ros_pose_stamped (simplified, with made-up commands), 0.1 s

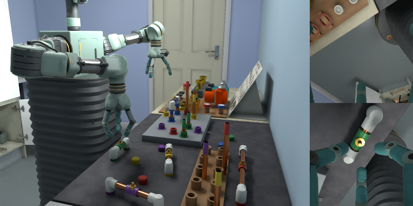R 405 -299 87, 0 0 -100, -100 1 0, 45, tips 0 -30 147, 26 15 147, -26 15 147. L 334 302 217, 0 0 -100, 0 -100 0, 142, tips 0 82 147, 71 -41 147, -71 -41 147. Base. Camera 857 -1140 441, -33 91 -25, 94 34 0
right_pose: {position: {x: 0.4049, y: -0.2990, z: 0.0873}, orientation: {x: 0.703, y: -0.711, z: -0.002, w: 0.001}}
right_gripper: {position: 0.0449}
right_thumb: {thumb_x: 0.0000, thumb_y: -0.0304, thumb_z: 0.1468}
right_index: {index_x: 0.0264, index_y: 0.0154, index_z: 0.1470}
right_middle: {middle_x: -0.0263, middle_y: 0.0153, middle_z: 0.1469}
left_pose: {position: {x: 0.3338, y: 0.3016, z: 0.2167}, orientation: {x: -1.000, y: 0.000, z: 0.001, w: 0.001}}
left_gripper: {position: 0.1421}
left_thumb: {thumb_x: 0.0000, thumb_y: 0.0820, thumb_z: 0.1466}
left_index: {index_x: 0.0711, index_y: -0.0410, index_z: 0.1465}
left_middle: {middle_x: -0.0711, middle_y: -0.0410, middle_z: 0.1465}
base: {forward: 0.0000, left: 0.0000, turn_left: 0.000}

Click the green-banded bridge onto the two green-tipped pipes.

right_pose: {position: {x: 0.4041, y: -0.3061, z: 0.0730}, orientation: {x: 0.703, y: -0.711, z: 0.000, w: 0.003}}
right_thumb: {thumb_x: 0.0000, thumb_y: -0.0305, thumb_z: 0.1468}
right_index: {index_x: 0.0263, index_y: 0.0154, index_z: 0.1470}
right_middle: {middle_x: -0.0263, middle_y: 0.0152, middle_z: 0.1470}
left_pose: {position: {x: 0.3338, y: 0.3018, z: 0.2166}, orientation: {x: -1.000, y: 0.000, z: 0.001, w: 0.001}}
